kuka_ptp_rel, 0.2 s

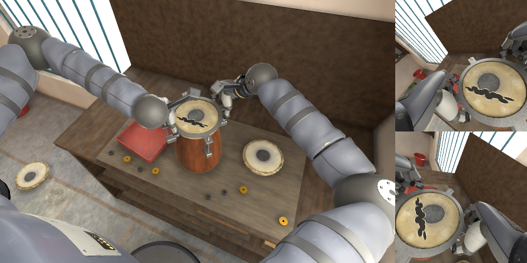R joints 79 34 -80 86 88 -54 8, 596 -47 269, -13 15 -98, 70 72 1, 48, tips 14 4 123, 14 90 124, 7 44 74, -10 40 66, -22 39 60. L joints 97 21 -104 118 59 -101 147, 485 62 268, 16 -14 -98, -70 -72 -1, 48, tips 12 -4 123, 14 -90 124, 6 -43 74, -10 -40 66, -21 -39 60. Torso joints 750. Base. Camera 143 -209 789, 53 29 -80, 43 -90 -4

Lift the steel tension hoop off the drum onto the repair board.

R: PTP_REL {A1 -0.01, A2 0.15, A3 -0.05, A4 0.57, A5 -0.27, A6 0.05, A7 0.52}
R: GRIP(47.2)
R: SET_thumb({thumb_x -0.1, thumb_y 1.0, thumb_z 0.3})
L: PTP_REL {A1 -0.03, A2 -0.33, A3 0.10, A4 -0.52, A5 0.04, A6 0.04, A7 -0.21}
L: GRIP(46.7)
